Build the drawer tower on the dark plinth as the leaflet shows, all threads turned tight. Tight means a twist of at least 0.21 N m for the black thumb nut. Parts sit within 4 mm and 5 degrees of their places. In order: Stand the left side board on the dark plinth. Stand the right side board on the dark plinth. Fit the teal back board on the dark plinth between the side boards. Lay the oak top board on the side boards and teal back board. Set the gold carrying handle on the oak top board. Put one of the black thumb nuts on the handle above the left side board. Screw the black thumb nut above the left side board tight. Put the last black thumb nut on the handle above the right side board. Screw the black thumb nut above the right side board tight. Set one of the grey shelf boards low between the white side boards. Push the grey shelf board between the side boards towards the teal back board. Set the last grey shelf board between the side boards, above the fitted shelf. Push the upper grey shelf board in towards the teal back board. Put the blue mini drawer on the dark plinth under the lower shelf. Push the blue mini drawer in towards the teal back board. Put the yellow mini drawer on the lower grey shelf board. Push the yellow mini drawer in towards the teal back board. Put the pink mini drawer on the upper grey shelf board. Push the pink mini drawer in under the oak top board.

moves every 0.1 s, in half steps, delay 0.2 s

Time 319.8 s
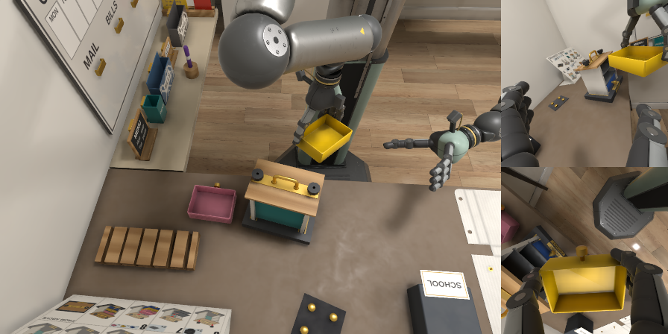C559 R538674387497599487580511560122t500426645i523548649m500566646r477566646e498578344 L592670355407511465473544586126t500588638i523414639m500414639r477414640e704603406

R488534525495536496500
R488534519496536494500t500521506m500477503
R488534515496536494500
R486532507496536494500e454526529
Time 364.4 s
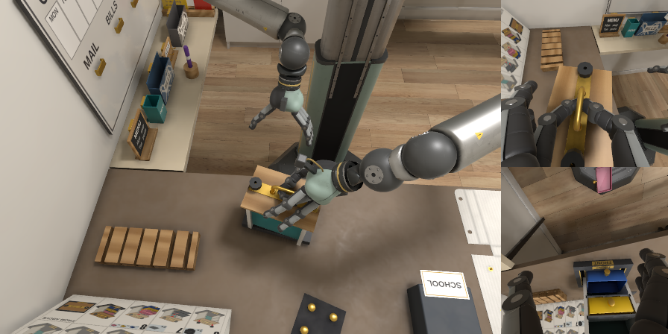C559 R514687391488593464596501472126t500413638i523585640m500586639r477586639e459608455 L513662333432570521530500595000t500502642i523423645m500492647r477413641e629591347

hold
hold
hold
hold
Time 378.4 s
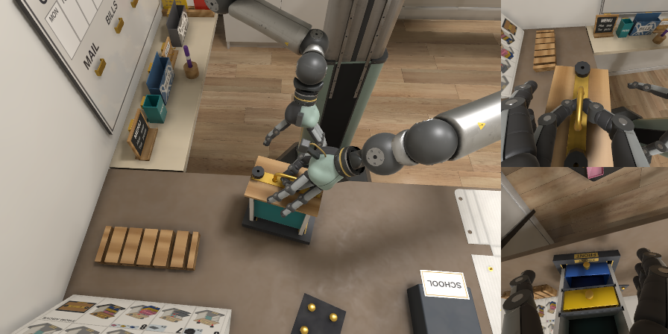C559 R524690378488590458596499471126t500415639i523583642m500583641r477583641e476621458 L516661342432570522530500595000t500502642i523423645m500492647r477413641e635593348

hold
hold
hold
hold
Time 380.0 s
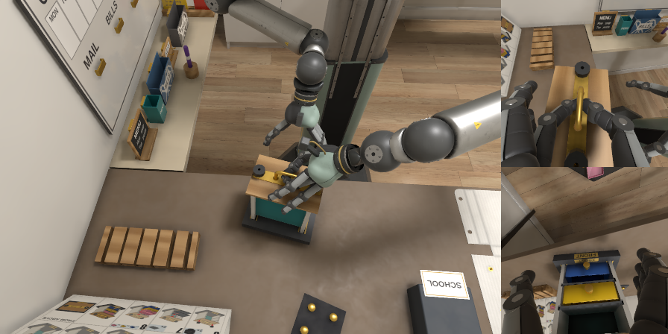C559 R524690378488590458596499470126t500415639i523583642m500583641r477583641e476621458 L517664345432571521530500595000t500502642i523423645m500492647r477413641e636595349

L504496512
L503498503
L500498496
L497498492
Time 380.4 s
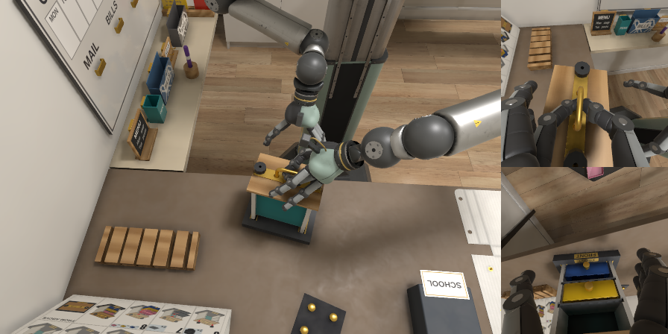C559 R524690378488590458596499470126t500415639i523583642m500583641r477583641e476621458 L517664347432571521530500595000t500502642i523423645m500492647r477413641e637596350

L497498492
L498500493
L500500494
hold
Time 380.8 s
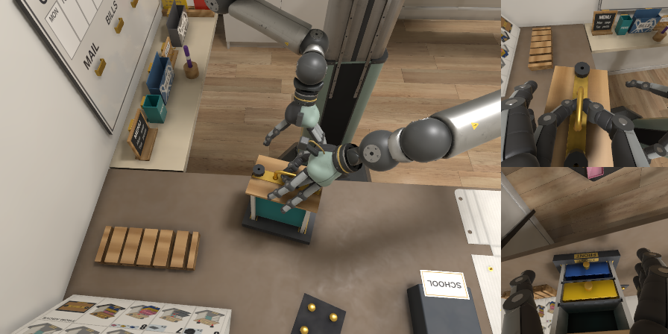C559 R524690378488590458596499470126t500415639i523583642m500583641r477583641e476621458 L516665345432571521531500595000t500502642i523423645m500492647r477413641e635596350

hold
hold
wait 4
L504500501
L504504501
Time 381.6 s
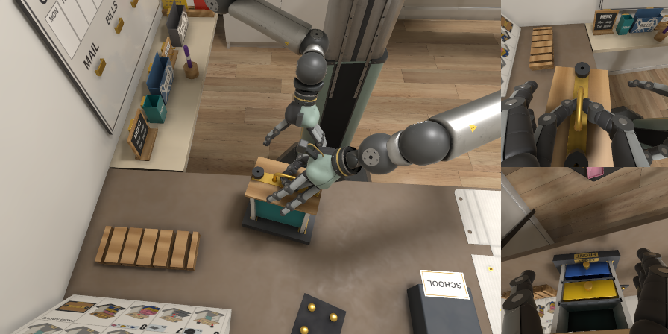C559 R524690378488590458596499470126t500415639i523583642m500583641r477583641e476621458 L515665344432571521530500595000t500502642i523423645m500492647r477413641e634596350

L503504503
L501504503501500503500
L502504501
L504502501
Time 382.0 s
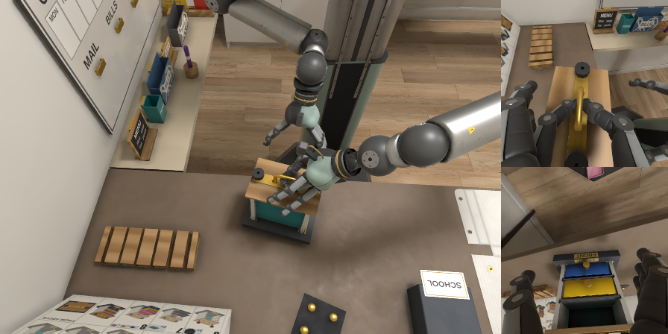C559 R524690378488590458596499470126t500415639i523583642m500583641r477583641e476621458 L515667344432570522530500595000t500502642i523423645m500492647r477413641e634597350

L506502502
hold
hold
hold
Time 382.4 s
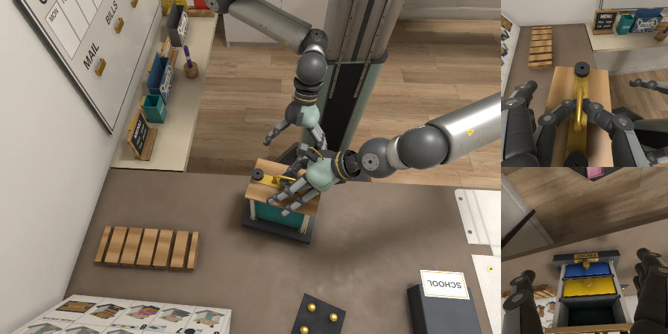C559 R524690378488590458596499470126t500415639i523583642m500583641r477583641e476621458 L515668344432570522530500595000t500502642i523423645m500492647r477413641e634597351

hold
hold
L501502503
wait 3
Lr500498499
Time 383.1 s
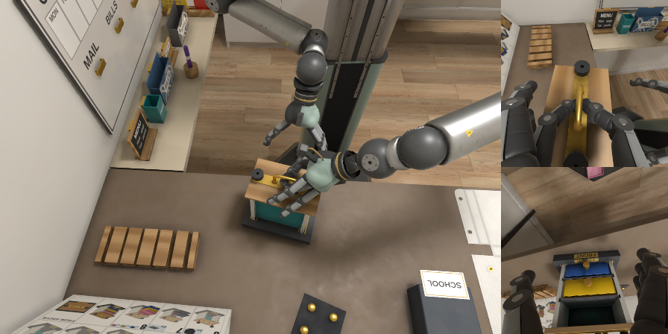C559 R524690378488590458596499470126t500415639i523583642m500583641r477583641e476621458 L515668344432570522530500595000t500502642i523423645m500492647r477413641e634597351

Lt500492495i500496498m500525484r500496497
Lt500523505i500488494m500491500r500492494
Lt500548504i500481489m500461502r500488490
Lt500552502m500452502r500488490
Lt500541499i500487491m500457499
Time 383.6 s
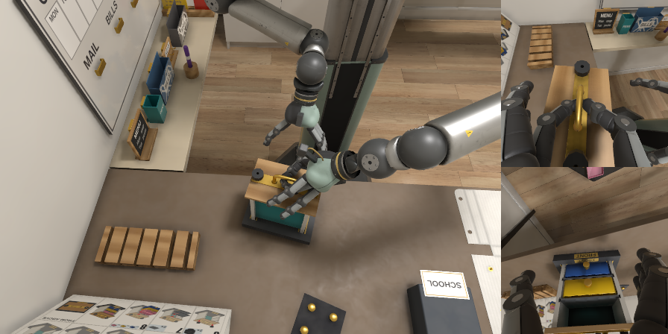C559 R524690378488590458596499470126t500415639i523583642m500583641r477583641e476621458 L515668344432570522530500595018t500519646i523412640m500483648r477406636e634597351

Lt500525497i500491493m500477497
Lt500512498
Lm500497499
hold
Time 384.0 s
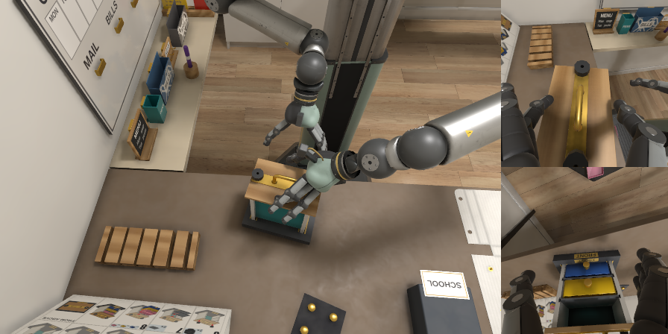C559 R524690378488590458596499470126t500415639i523583642m500583641r477583641e476621458 L515668344432570522530500595099t500558645i523398630m500442647r477398629e634597351

Lt500501500
Lm500501499
hold
hold
hold
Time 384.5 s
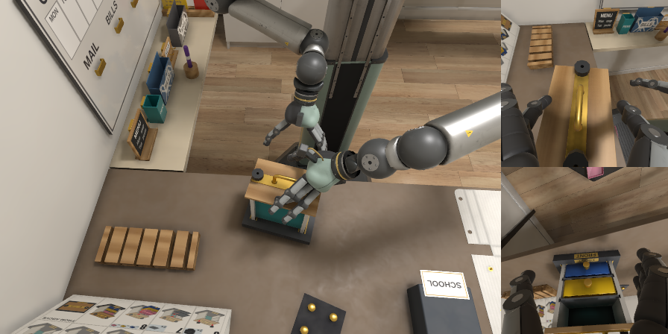C559 R524690378488590458596499470126t500415639i523583642m500583641r477583641e476621458 L515668344432570522530500595099t500560645i523398629m500442646r477398629e634597351

hold
Lt500499500
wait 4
L506488500
L514474497
L525460497
L534450496
L546448503
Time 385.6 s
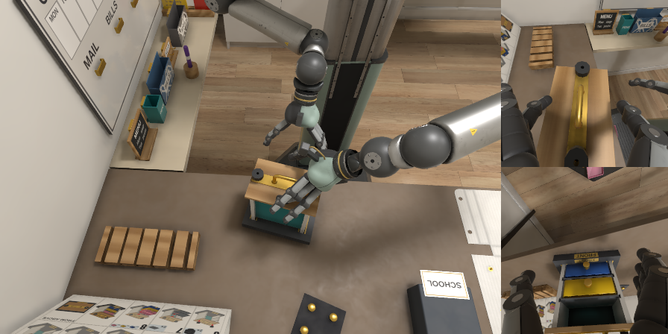C559 R524690378488590458596499470126t500415639i523583642m500583641r477583641e476621458 L517666343432570522530500595099t500560645i523398629m500442646r477398629e635597350

L562452512
L574456519e577480500
L578462524e581480506
L580466527e580484514
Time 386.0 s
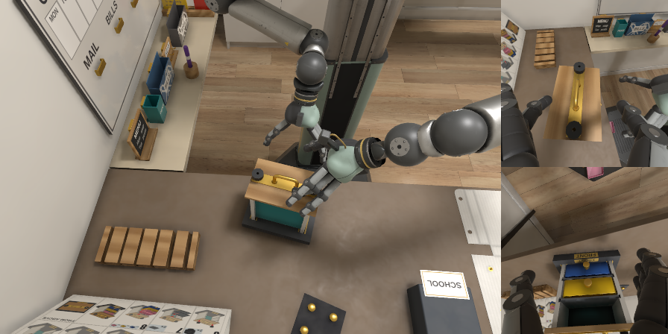C559 R524690378488590458596499471126t500415639i523583642m500583641r477583641e476621458 L528654344432570521530500595099t500560645i523398629m500442646r477398629e652592349

L580468527e578486520
L573472527e574484520
L566474524
L555476519
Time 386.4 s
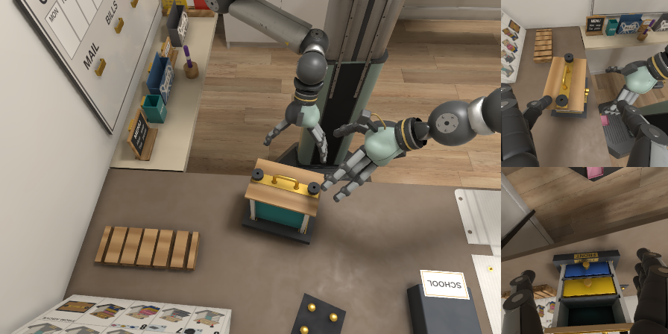C559 R524690378488590458596499470126t500415639i523583642m500583641r477583641e476621458 L544648349432570521530500595099t500560645i523398629m500442646r477398629e665589352

L544482515
L526490510
hold
L501498503
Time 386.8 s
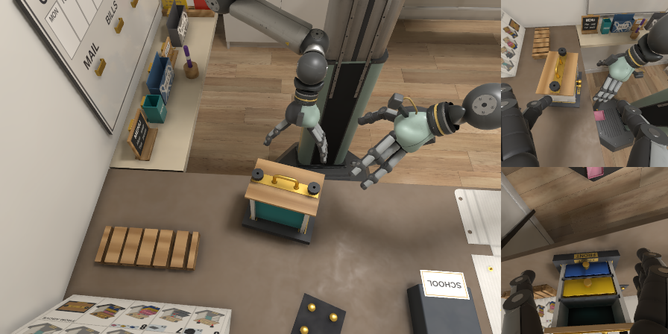C559 R524690378488590458596499471126t500415639i523583642m500583641r477583641e476621458 L557643353432570521530500595099t500560645i523398629m500442646r477398629e678586357

hold
hold
hold
hold
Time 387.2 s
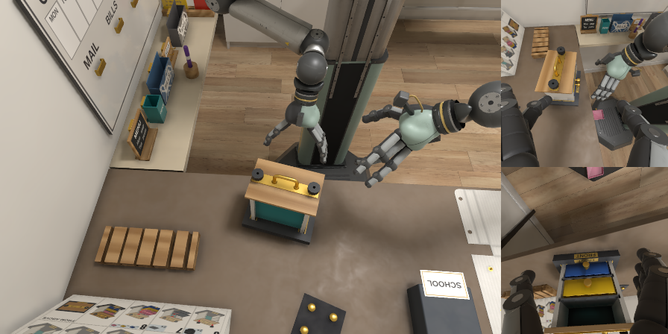C559 R524690378488590458596499470126t500415639i523583642m500583641r477583641e476621458 L557643353432570522530500595099t500560645i523398629m500442646r477398629e679586357

hold
hold
L499500502
L497500501
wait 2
R504510512500490500500t500499499i500502499m500501499r500501499 L508484501m500502500
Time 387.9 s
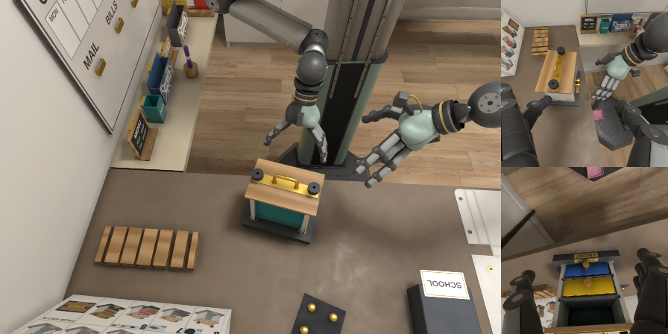C559 R524690378488590458596499470126t500415639i523583642m500583641r477583641e476621458 L557643353432570522530500595099t500560645i523398629m500442646r477398629e678586357

R506520524498478499500t500495497i500505497m500505497r500505497 L517468500t500496500m500506500
R506528533498470499500t500492494i500508494m500508494r500508494 L519460501t500492500m500509500
R509532538498466499500t500489492i500511493m500511493r500511493 L521458502t500489500m500511500
R512534541499464497500i500508494m500508494 L522456500t500490500m500511500
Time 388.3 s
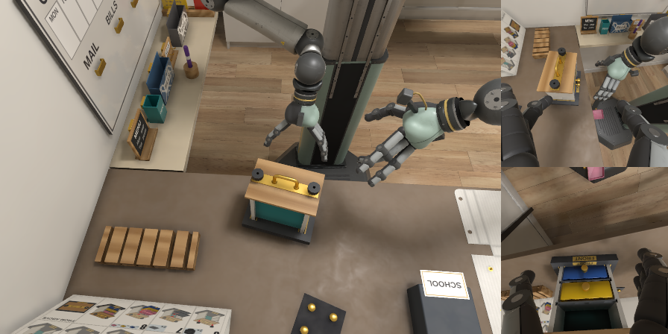C559 R525693381492590456598499481126t500413638i523586640m500586640r477586640e468616457 L559639353432570522530500595094t500558645i523398629m500446646r477398629e681583357

R511534543499462497500 L522456500t500493500m500511500
R510534540499462497500i500502498 L522456500t500494500m500511500e517468500
R512534541498462499500 L522456500t500494500m500512500
R510534540498462499500 L522456500t500492500m500511500
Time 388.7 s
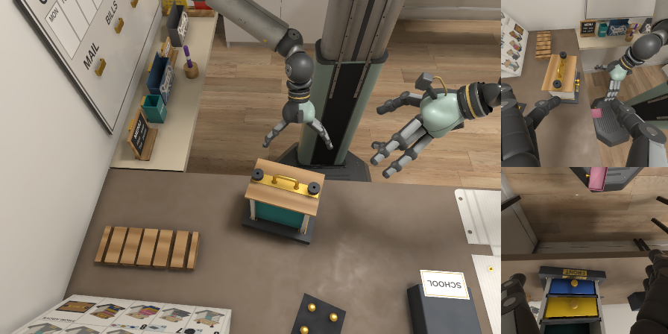C559 R528701389505589455600499508126t500404631i523594634m500594633r477595634e459608455 L564629353432570522530500595071t500548645i523398629m500459646r477398629e685577358

R511534539499462497500 L521458502t500491500m500505500
R511536539499462497500 L519460501t500490500m500504500
R511536537498462499500 L516468502t500490500
R510538534498462499500 L510480502t500498500m500504500
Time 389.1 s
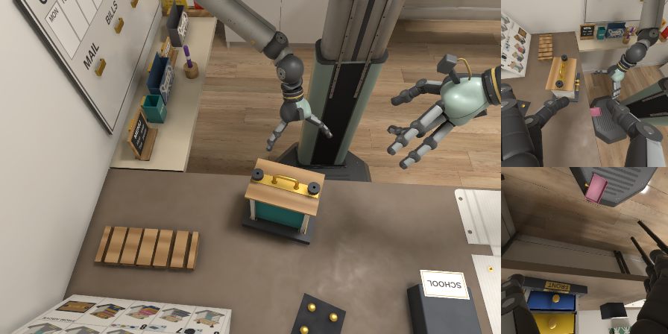C559 R530709398518589457593498537126t500404631i523595633m500594633r477595634e455605452 L568620352432570522530500595053t500540645i523398629m500469646r477398629e689572359

R510542530498462499500 L504492501t500491498i500502502m500517496r500503503
R509546525499462497500 Lt500498500i500500499m500501500r500499500
R510550523499462497500 Lt500498500m500498501
R510554519498462499500 Lt500498501i500498498m500492502
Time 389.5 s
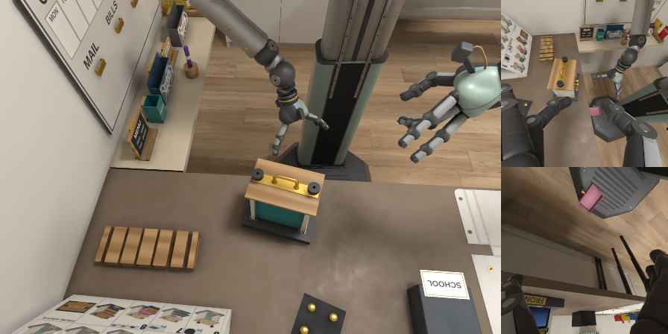C559 R533718404530588463579499562126t500404631i523595633m500594633r477595633e454606448 L570617352432570522530500595035t500532644i523398630m500479645r477399630e690571359

R509556514500462500500 Li500498498m500496501
R509558514500462500500
R509556514498464499500 Li500496496
R509558514498464499500 Li500496496
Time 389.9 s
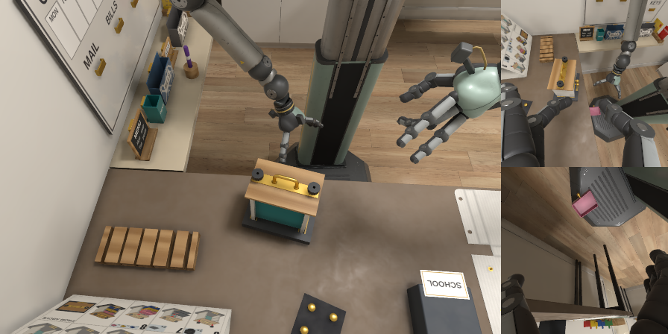C559 R535730408540587473558499582126t500404631i523595633m500594633r477595633e457612442 L570617352432570522530500595040t500530645i523401632m500473646r477397629e690571359

R510556513498464499500
R510552513500466500500
R508546512500468500500
R507536509500474500500
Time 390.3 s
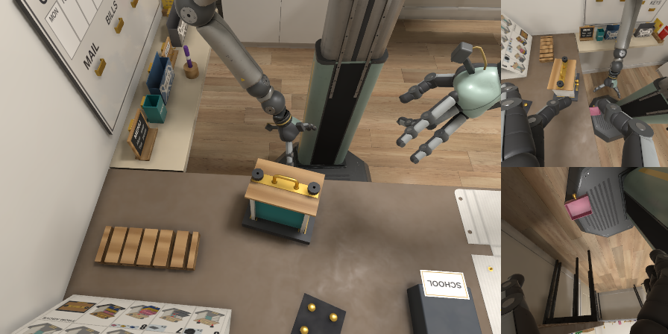C559 R537743411547587483534500594126t500404631i523595633m500594633r477595633e463619436 L570617352432570522530500595039t500530645i523401632m500472647r477397629e690571359

R504526506500482500500
R501514503500490500500
R503504503
hold
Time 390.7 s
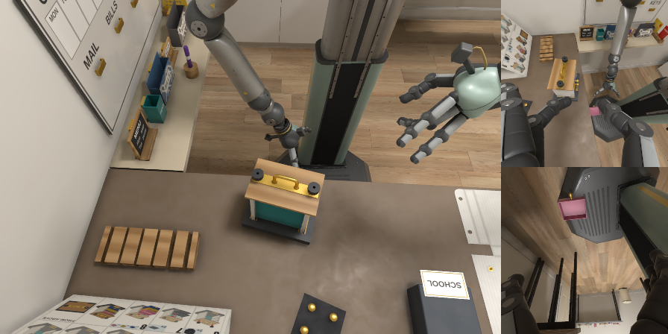C559 R538751413549587491517500599126t500404631i523595633m500594633r477595633e467622432 L570617352432570522530500595039t500530645i523401632m500472647r477397629e690571359

L501498503
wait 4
R499500502
R497500501
hold
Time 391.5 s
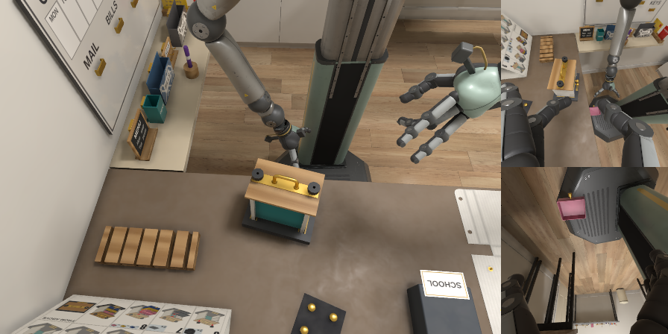C559 R539751413549587492516500599126t500404631i523595633m500594633r477595633e467622432 L570617352432570522530500595039t500530645i523401632m500472647r477397629e690571359

hold
hold
R501502503 L501500503
R501508503e501508498 L501506503e500506500
R500516500e499516497 L501516503e500516500
